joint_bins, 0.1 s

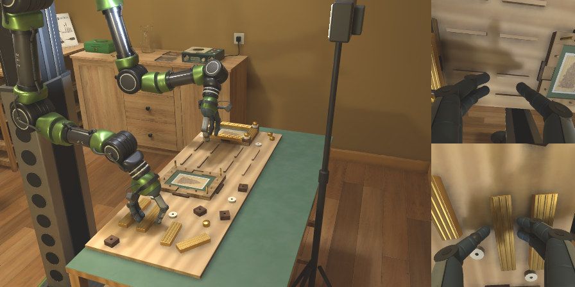R joints 13 -16 106 7 -50 169, 417 -287 848, 0 0 -100, -100 8 0, 43, tips 0 -30 145, 12 30 146, -12 30 146. L joints -1 5 100 41 -104 96, 485 143 939, 0 0 -100, -10 -100 0, 42, tips 0 30 145, 12 -30 146, -12 -29 146. Torso joints 741. Camera 888 -1212 1572, -25 87 -43, 96 27 -1

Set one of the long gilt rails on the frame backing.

128 128 129 128 127 128 71 128 130 128 128 126 128 128 127 128 128 128 128 128 128 128 86 128 128 128 128 128 128 128 128 128 128
